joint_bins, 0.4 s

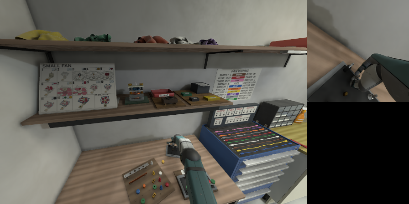R joints 6 78 45 19 0, 835 -70 35, 3 0 -100, 99 -11 3, 10, tips 15 29 125, 15 65 126, 7 43 72. Torso joints 704. Base. Camera 33 169 872, 92 -4 -39, -4 -100 0

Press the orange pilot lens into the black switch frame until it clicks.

127 108 149 128 129 40 128 125 128 128 131 128 128 128 129 128 128 128 128
